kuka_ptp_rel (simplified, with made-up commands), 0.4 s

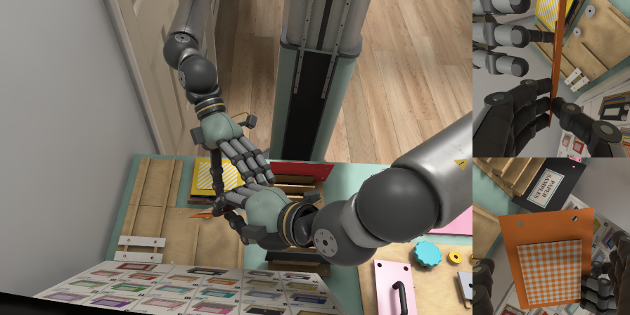R joints -23 15 -4 120 -36 -29 -8, 459 -98 193, 67 53 -51, 12 60 79, 126, tips 0 -75 145, 23 74 147, 0 74 147, -23 74 146. L joints 73 16 -93 65 -53 31 5, 540 -88 242, -28 -70 -66, 63 39 -67, 0, tips 0 8 144, 23 -6 147, 0 -6 146, -23 -6 146. Torso joints 913. Base. Camera 793 0 783, -55 -17 -82, -26 96 -2

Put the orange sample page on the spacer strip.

R: PTP_REL {A1 2.94, A2 -1.71, A3 -2.22, A4 -3.06, A5 1.62, A6 -2.29, A7 -1.59}
R: GRIP(124.8)
R: SET_thumb({thumb_x 0.0, thumb_y 4.9, thumb_z 0.0})
R: SET_index({index_x 0.0, index_y -5.5, index_z 0.5})
R: SET_middle({middle_x 0.0, middle_y -4.9, middle_z -0.4})
R: SET_ring({ring_x 0.0, ring_y -6.3, ring_z 1.1})
L: PTP_REL {A1 0.02, A2 -0.06, A3 -0.07, A4 -0.24, A5 -0.01, A6 0.19, A7 -0.11}
